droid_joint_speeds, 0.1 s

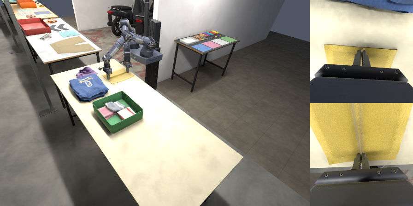R joints -51 73 -5 91 -17 32 61, 338 151 16, 0 0 -100, 5 -100 0, 5. L joints -5 68 -9 68 -17 46 17, 592 165 16, 0 0 -100, 5 -100 0, 5. Torso joints 576. Base. Camera 1264 1683 1045, -52 -56 -64, -77 63 8

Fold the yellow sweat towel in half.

[0.00, 0.00, 0.00, 0.00, 0.00, 0.00, 0.00, 1.00, 0.00, 0.00, 0.00, 0.00, 0.00, 0.00, 0.00, 0.97, 0.000, 0.000, 0.000, 0.00]
